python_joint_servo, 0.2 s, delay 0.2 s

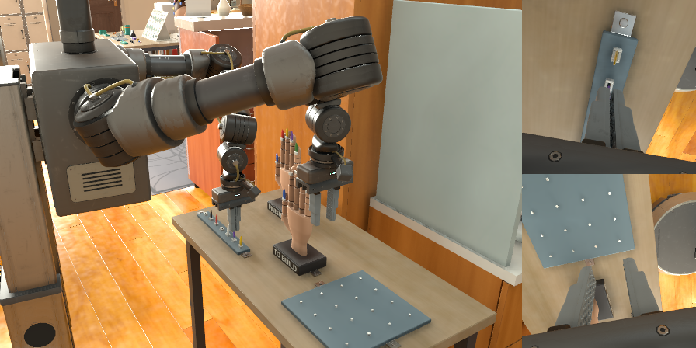R joints 116 37 -121 119 -68 11 71, 465 -270 253, 0 0 -100, -99 -13 0, 30. L joints 88 9 -123 111 -59 -13 106, 401 101 60, 0 0 -100, -99 -13 0, 2. Torso joints 791. Base. Camera -26 -1089 749, 36 85 -39, 92 -40 -1
right.servo_j([2.017, 0.653, -2.104, 2.084, -1.183, 0.186, 1.239])
right.gripper.move(0.030)
left.servo_j([1.542, 0.159, -2.154, 1.944, -1.024, -0.229, 1.858])
left.gripper.move(0.002)
torso.move(0.791)
base.move(0.000, 0.000, 0.000)

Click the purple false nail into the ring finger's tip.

right.servo_j([2.014, 0.652, -2.104, 2.083, -1.182, 0.184, 1.239])
left.servo_j([1.722, 0.104, -2.045, 1.973, -1.103, -0.056, 1.955])
left.gripper.move(0.005)
torso.move(0.792)
